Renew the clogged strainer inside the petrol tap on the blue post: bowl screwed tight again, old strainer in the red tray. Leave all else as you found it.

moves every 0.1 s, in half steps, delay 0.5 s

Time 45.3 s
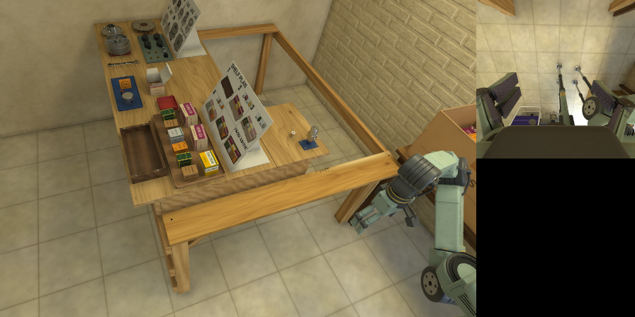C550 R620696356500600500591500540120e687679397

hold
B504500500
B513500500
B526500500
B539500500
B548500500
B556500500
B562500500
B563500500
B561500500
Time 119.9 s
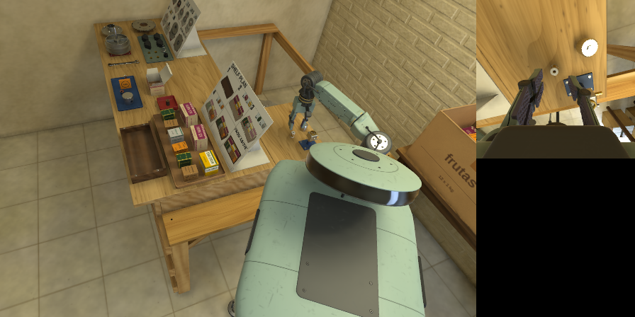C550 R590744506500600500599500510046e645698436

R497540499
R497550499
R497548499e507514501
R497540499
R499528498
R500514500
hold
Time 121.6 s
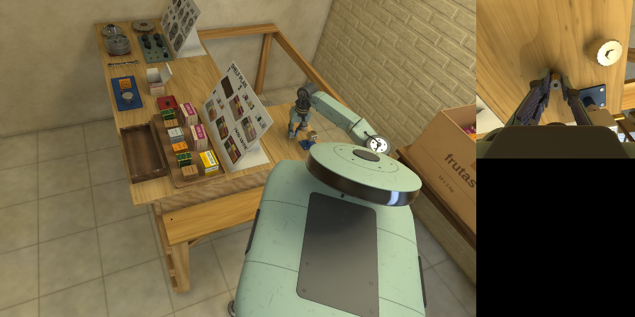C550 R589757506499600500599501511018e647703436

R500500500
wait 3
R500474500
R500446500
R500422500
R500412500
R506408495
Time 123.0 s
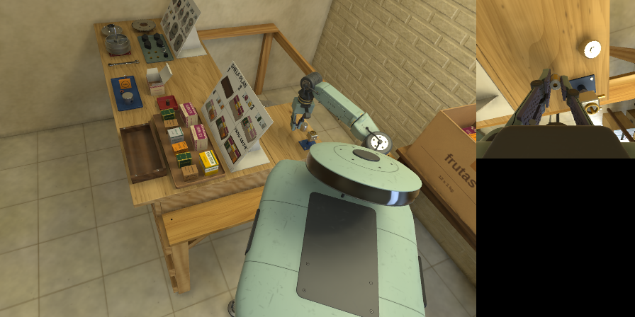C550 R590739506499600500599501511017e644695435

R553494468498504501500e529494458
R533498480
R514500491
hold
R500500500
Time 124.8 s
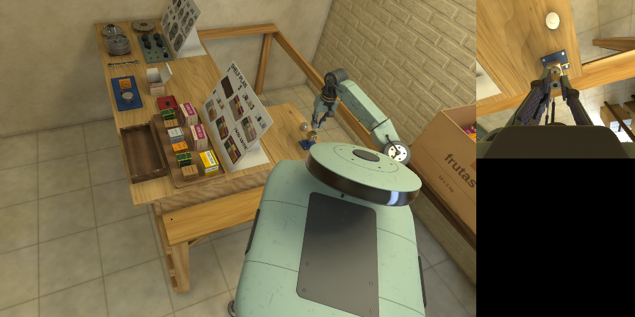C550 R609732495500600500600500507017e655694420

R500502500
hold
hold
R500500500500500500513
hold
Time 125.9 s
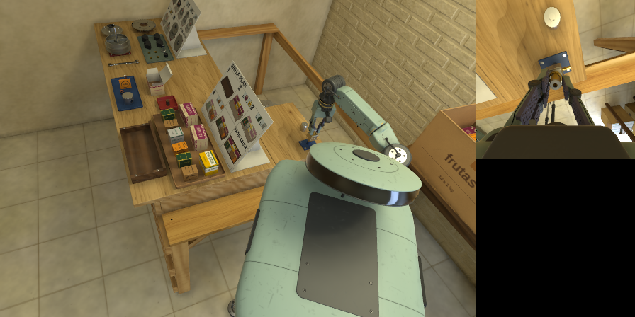C550 R609738495500600500600500507030e656696420

R497444508499506498524
R497450521499508498500
R494470543502508499500
R492494568502508499500
R491514584500510500500
R488530587500510500500
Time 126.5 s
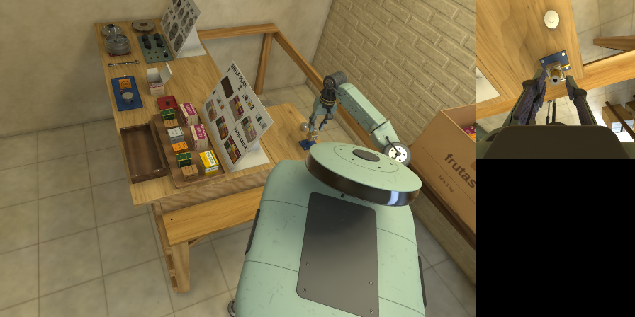C550 R609731495500600500600500505044e654693421

R490546573502512499500
R495564549502512499500
R499566525502510499500e502522513
R501554511
R499530503503502501500
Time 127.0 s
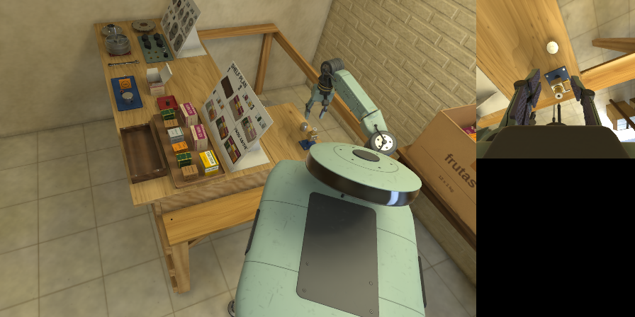C550 R606730513500600499600500496055e642694435

R500512500
hold
hold
hold
hold
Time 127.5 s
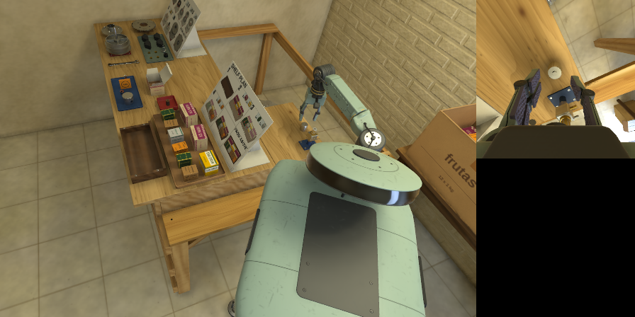C550 R605744520500600500599500489055e641699439

R499522498500500500492
R499542498
R500554500500498500500
R498552501
R497542499500498500500
R499528498
R500514500
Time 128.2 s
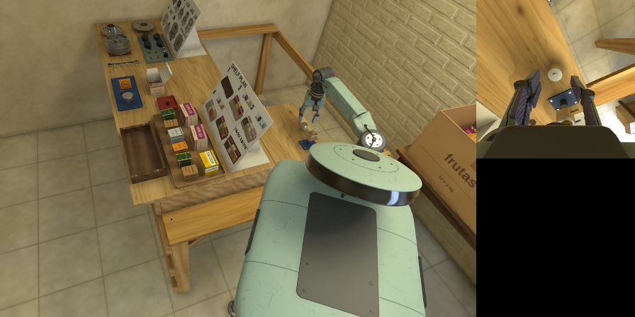C550 R605748520500600500599500488051e643701439

R500504500
R500500500
R500500500500500500479
hold
hold
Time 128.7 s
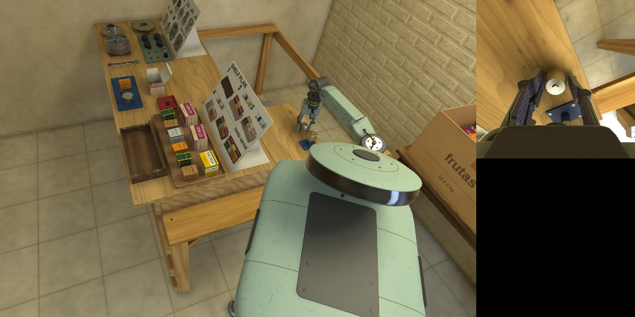C550 R605758520500600500599500490047e645706439

hold
hold
hold
hold
R500500500500500500492
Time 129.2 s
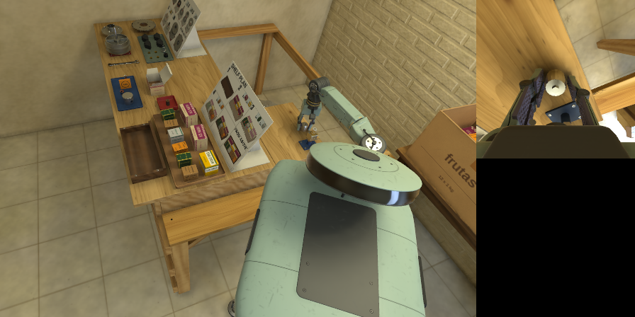C550 R605758520500600500599500490036e645706439

hold
hold
hold
hold
R500472500500496500500
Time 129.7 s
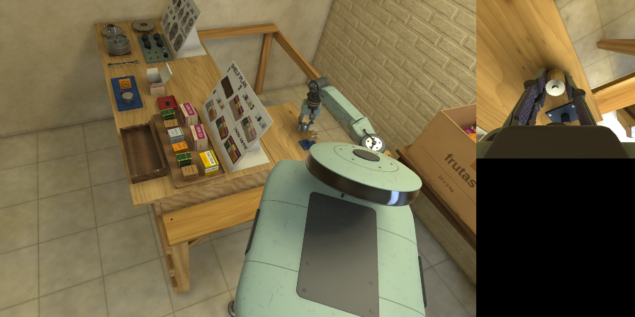C550 R605758520500600500599500490033e645706439

R500444500500492500500
R500420500500488500500
R500410500500486500500
R501406493498486501500
R503408483500484500500
R504424463500484500500
R508446443499484498500
R510468424498486501500
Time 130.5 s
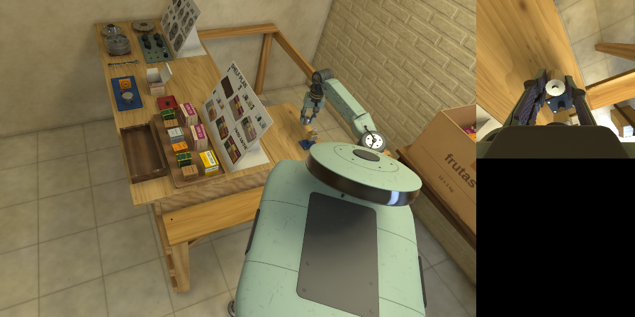C550 R605742520500600500600500498033e642700439

R512488413498486501500e551486434
R510500424498488501500
R507506446498492501500
R502514468498494501500
R502518486
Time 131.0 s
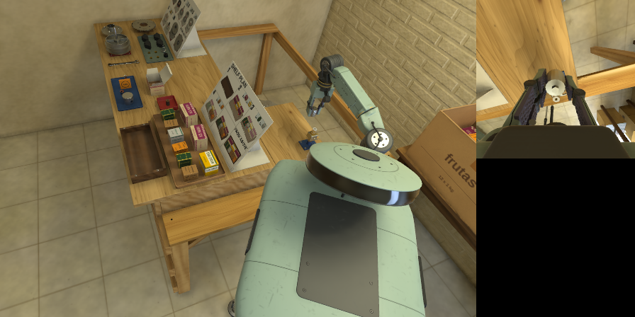C550 R607724508500600501599500513033e645691431

R500512496498498501500
hold
hold
hold
R502524499
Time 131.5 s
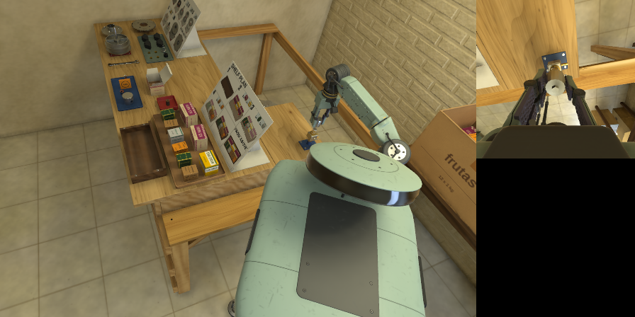C550 R609726495500600500598500520033e654691421

R502544499
R502542499
R500528500
R499522498
R500518500
R500510500
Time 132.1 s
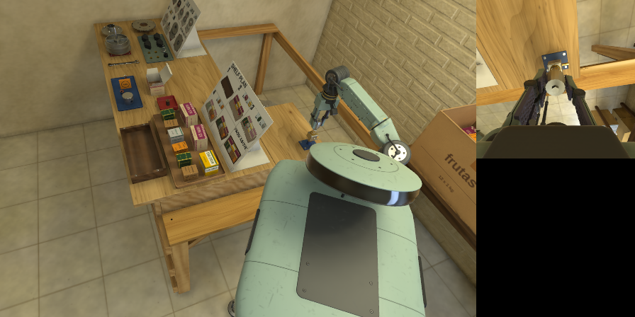C550 R609730495500600500598500521033e655694421

R502504499
hold
hold
R502502499500506500500
R502502499500518500500
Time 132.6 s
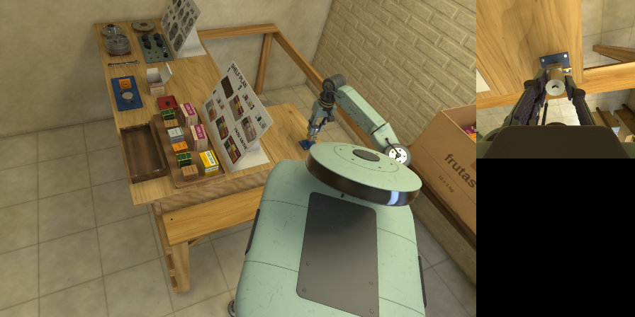C550 R609737495500600500598500521033e657697421

R502502499500554500500
R502502499499588498500e495484494
R502502499499602498500e497490495
R503502501500608500500e500500500
R503502501500610500500e500500500
R503502501499608498500e501504502
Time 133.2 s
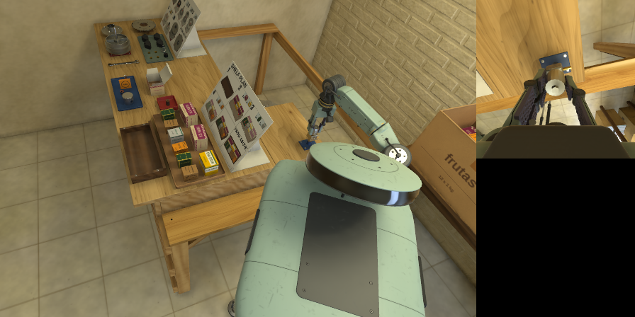C550 R609737494500600500600500502033e656695420

R503502501499608498500e500500500
R504502500500606500500e498492496
R504502500500608500500e500500500
R504502500499610498500e500500500
R504502500499608498500e501502502
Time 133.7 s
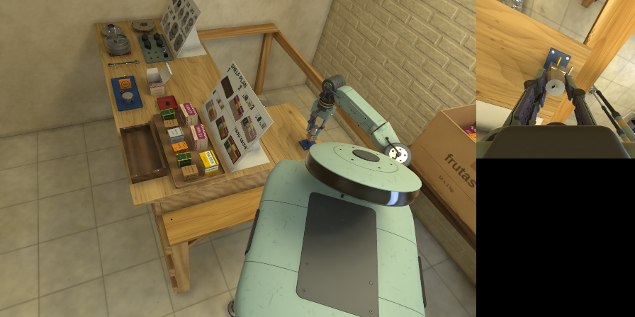C550 R608737494500600500556500417033e656694420

R504502500499608498500e500500500
R504502500497608499500e501504502
R504502498498608501500
R505502497498608501500e502502499
R505502497497608499500e500502500
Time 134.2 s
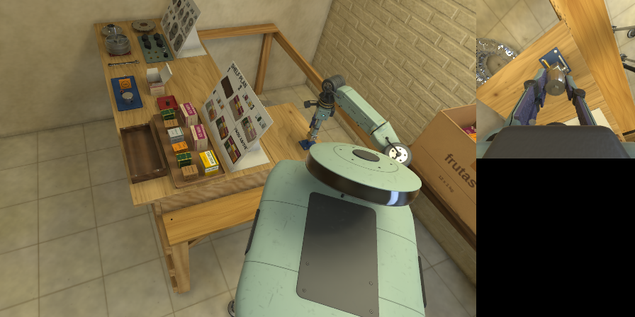C550 R608737495500600500462500408033e656694419

R504502498497606499500e502508504
R504502498497608499500
R504502498497608499500e499496498
R504502498499608498500e501500497
R504502498499610498500e501504502
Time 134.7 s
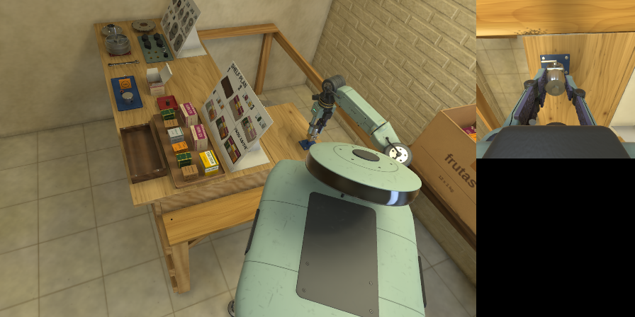C550 R608738495499600500401499483033e656694419

R503502496497610499500e500500500
R503502496497606499500e503504501
R503502496497606499500e502502499
R503502496497608499500e498494496
R503502496497610499500e499498498
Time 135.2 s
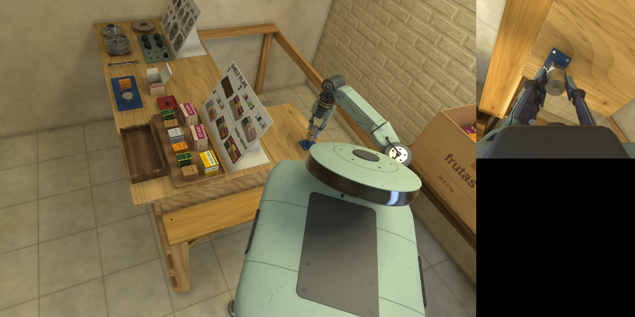C550 R609738495500600500433499574033e656694419

R503502496497610499500
R501502497497600499500e492478493
R502502499497564499500
hold
R502502499500504500500
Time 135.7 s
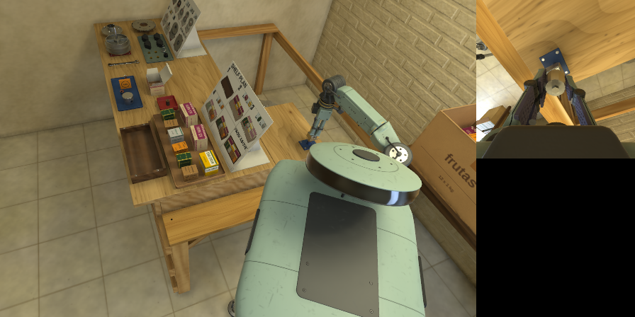C550 R609738495500600501526500596033e656694419

hold
hold
R502502499500496500510
R502502499500484500500
R502500499499448498500
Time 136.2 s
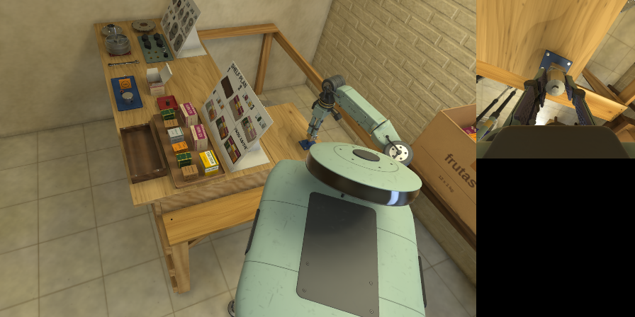C550 R609738495500600500568500573033e655690418

R500500500500414500500
R500500500498400501500
R500500500500396500500
R497500499500398500500e508536516
R499500498500400500500
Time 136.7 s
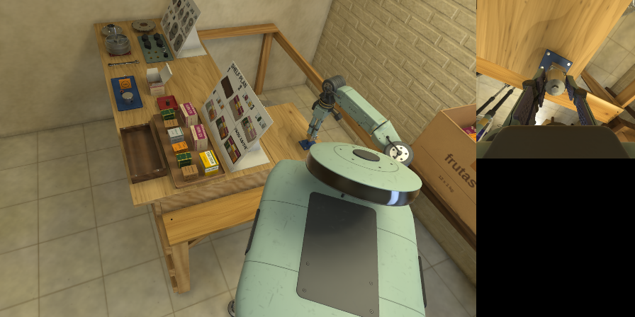C550 R609738495500600500554500584043e655692418

R500500500500396500500
R500500500500398500500e499510507
R500502500500396500500e498500501
R500500500500396500500e500500500
R500500500500396500500e499494498
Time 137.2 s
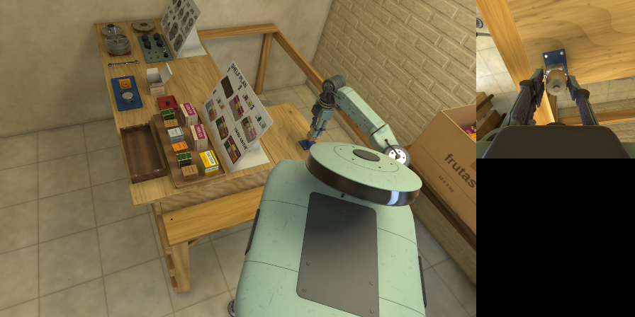C550 R609738494500600500461500592043e658701422

R500500500500398500500
R500500500500398500500e500502500
R499500503501396502500e499496498
R500500500500398500500
R500500500500398500500e501498497
